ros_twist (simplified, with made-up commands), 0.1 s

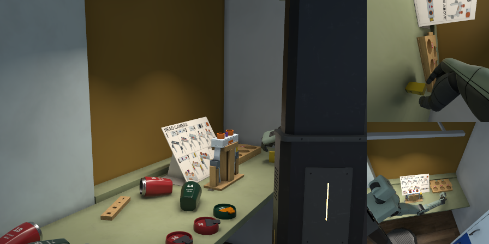R 844 -48 852, 65 -25 -72, 37 93 2, 26, tips 20 25 149, 20 87 150, 8 52 90, -14 49 80. Base. Camera -1144 350 1327, 99 5 -16, 5 -100 -1

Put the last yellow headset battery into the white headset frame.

twist: {linear: {x: 0.001, y: -0.001, z: -0.028}, angular: {x: 0.00, y: 0.00, z: 0.00}}
gripper: {position: 0.022}
thumb: {thumb_x: 0.000, thumb_y: 0.026, thumb_z: 0.000}
index: {index_x: 0.000, index_y: -0.025, index_z: 0.000}
middle: {middle_x: 0.000, middle_y: 0.000, middle_z: 0.000}
ring: {ring_x: 0.000, ring_y: 0.000, ring_z: 0.000}
cmd_vel: {linear: {x: 0.000, y: 0.000}, angular: {z: 0.00}}
